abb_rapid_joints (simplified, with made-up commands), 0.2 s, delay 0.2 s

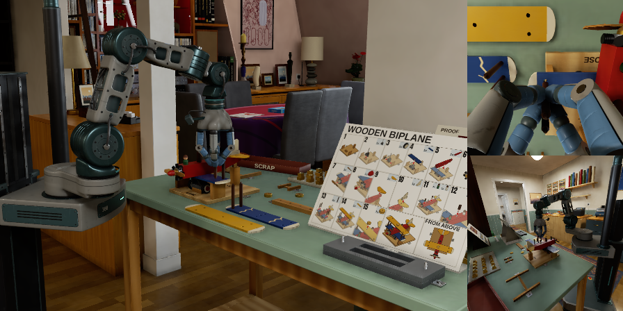R joints 33 -81 12 101 0 67 -52, 447 180 135, 1 0 -100, -16 99 0, 4, tips 0 -10 158, 12 0 157, 0 13 158, -12 0 157. Torso joints 554. Base. Camera 850 -1364 470, -21 96 -20, 98 22 0
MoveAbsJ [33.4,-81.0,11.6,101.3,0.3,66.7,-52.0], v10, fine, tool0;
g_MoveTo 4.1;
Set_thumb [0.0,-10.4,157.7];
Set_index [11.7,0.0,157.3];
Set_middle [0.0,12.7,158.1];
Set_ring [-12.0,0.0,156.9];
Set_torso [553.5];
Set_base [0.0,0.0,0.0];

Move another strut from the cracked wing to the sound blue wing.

MoveAbsJ [34.5,-81.9,11.6,103.4,-0.2,63.6,-51.8], v50, fine, tool0;
g_MoveTo 0.0;
Set_thumb [0.0,-0.8,152.6];
Set_index [-0.4,0.0,150.3];
Set_middle [0.0,-1.8,150.2];
Set_ring [0.5,0.0,150.3];
